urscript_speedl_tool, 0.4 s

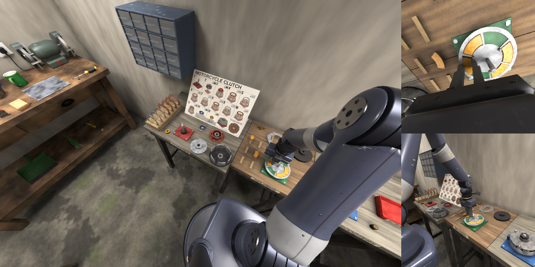R 373 670 294, 0 100 0, 84 0 -54, 20. Base. Camera 715, 0 81 58, 100 0 0

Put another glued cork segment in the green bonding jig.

speedl(in_tool([0.002, 0.002, 0.007, 0.00, 0.00, 0.00]), a=5)
rq_move(184)
set_base([0.000, 0.000, 0.000])
